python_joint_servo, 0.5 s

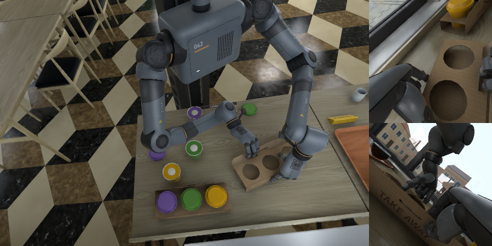R joints 37 34 -99 109 -37 -93 109, 436 -8 53, 56 -7 -82, 83 2 56, 0, tips 17 38 123, 24 53 124, 6 52 123, -13 49 121. L joints 41 33 -52 91 60 -70 7, 541 41 40, -33 11 -94, -61 73 30, 67, tips 18 9 122, 29 -104 124, 6 -44 75, -13 -41 67. Torso joints 663. Base. Camera 643 -367 881, -52 19 -83, 50 86 -11
right.servo_j([0.651, 0.602, -1.733, 1.897, -0.646, -1.629, 1.909])
right.gripper.move(0.000)
right.move_thumb(0.017, 0.038, 0.123)
right.move_index(0.024, 0.053, 0.124)
right.move_middle(0.006, 0.052, 0.123)
right.move_ring(-0.013, 0.049, 0.121)
left.servo_j([0.716, 0.570, -0.916, 1.583, 1.042, -1.228, 0.124])
left.gripper.move(0.067)
left.move_thumb(0.018, 0.009, 0.122)
left.move_index(0.029, -0.104, 0.124)
left.move_middle(0.006, -0.044, 0.075)
left.move_ring(-0.013, -0.041, 0.067)
torso.move(0.663)
base.move(0.000, 0.000, 0.000)

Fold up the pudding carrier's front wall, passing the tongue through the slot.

right.servo_j([0.662, 0.619, -1.704, 1.910, -0.608, -1.598, 1.896])
right.move_thumb(0.019, 0.048, 0.120)
right.move_index(0.023, 0.047, 0.122)
right.move_middle(0.006, 0.051, 0.122)
right.move_ring(-0.013, 0.047, 0.120)
left.servo_j([0.715, 0.569, -0.917, 1.582, 1.045, -1.226, 0.119])
left.gripper.move(0.065)
left.move_thumb(0.018, 0.008, 0.123)
left.move_index(0.029, -0.109, 0.122)
left.move_middle(0.006, -0.044, 0.074)
left.move_ring(-0.013, -0.041, 0.066)
